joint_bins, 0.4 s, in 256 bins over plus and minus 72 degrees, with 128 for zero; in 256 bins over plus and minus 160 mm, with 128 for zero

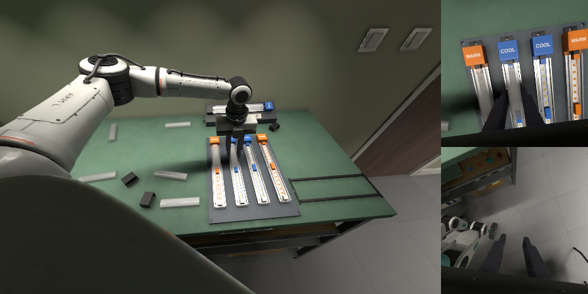R joints 114 102 -97 135 -82 105 30, 259 -400 152, 0 0 -100, 8 -100 0, 38. L joints 92 37 -102 87 92 -78 84, 517 199 39, 0 -1 -100, 57 -82 1, 28. Torso joints 387. Base. Head 30 46. Camera 140 40 497, 60 35 -72, 50 -87 0

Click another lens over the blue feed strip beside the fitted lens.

128 128 128 128 128 128 128 76 127 127 128 125 128 129 127 0 128 128 128 128 128 128
